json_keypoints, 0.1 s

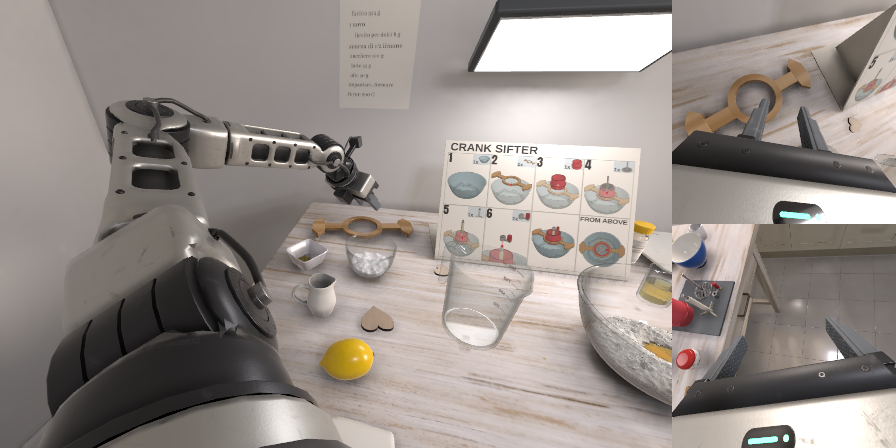R 432 -376 208, 65 -27 -71, -38 -93 0, 110. L 447 621 127, 66 21 -72, 31 -95 0, 40. Base. Head 63 29. Camera 81 81 417, 40 78 -48, 89 -45 0
{"right": {"points": [353.7, -344.3, 292.7, 456.7, -316.0, 207.8, 407.8, -436.4, 207.7]}, "left": {"points": [367.7, 595.4, 213.4, 456.6, 592.2, 127.4, 438.1, 649.6, 127.3]}, "base": [0.0, 0.0, 0.000], "head": [1.101, 0.499]}

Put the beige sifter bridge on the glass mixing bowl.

{"right": {"points": [353.7, -344.2, 292.7, 456.7, -315.9, 207.8, 407.7, -436.4, 207.8]}, "left": {"points": [355.6, 644.6, 196.8, 444.4, 641.5, 110.7, 425.9, 699.0, 110.8]}}
